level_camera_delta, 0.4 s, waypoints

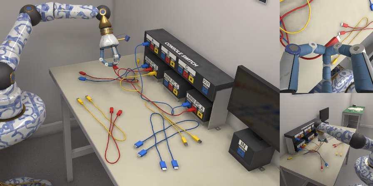R -71 762 1428, 26 86 -45, -55 -25 -80, 1, tips 0 -10 133, 5 2 130, -8 5 133. Base. Camera 909, 4 53 84, 100 -7 0

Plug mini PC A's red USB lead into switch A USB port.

R530480554498431498499t500511492i489494492m514491488 B500500500
